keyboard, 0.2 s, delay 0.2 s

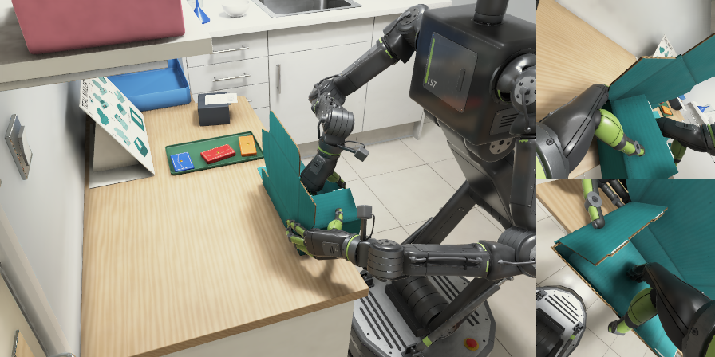R 134 752 936, 28 94 20, -80 34 -49, 96, tips 15 -9 122, 21 106 124, 4 106 125, -13 107 122, -28 104 102. L 89 699 801, -9 21 97, 97 -19 13, 96, tips 17 12 122, 22 -107 124, 4 -107 125, -12 -107 121, -28 -104 102. Base. Camera 1589, -2 59 81, 100 3 0

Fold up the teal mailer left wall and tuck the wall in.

L> a4 f8 w9 k4 e1 j1 x8 little 0 1 1
